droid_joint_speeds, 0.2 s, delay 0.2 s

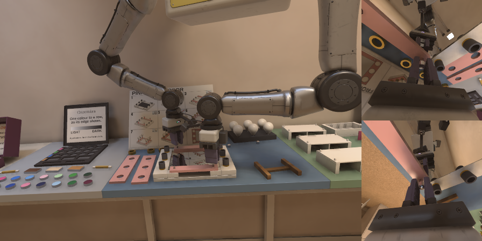R joints -1 9 -98 99 -2 -90 8, -13 62 67, 1 1 -100, 100 0 1, 14. L joints 9 55 -87 119 12 -64 -42, 117 247 68, 1 0 -100, -82 58 0, 14. Torso joints 647. Base. Camera -643 -123 361, 88 40 -24, 40 -92 -8

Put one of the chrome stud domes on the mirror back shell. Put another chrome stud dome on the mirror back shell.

[0.00, 0.00, 0.00, -0.07, 0.00, 0.07, 0.00, 1.00, -0.01, -0.03, 0.00, -0.07, 0.00, 0.03, -0.01, 1.00, 0.000, 0.000, 0.000, 0.00]
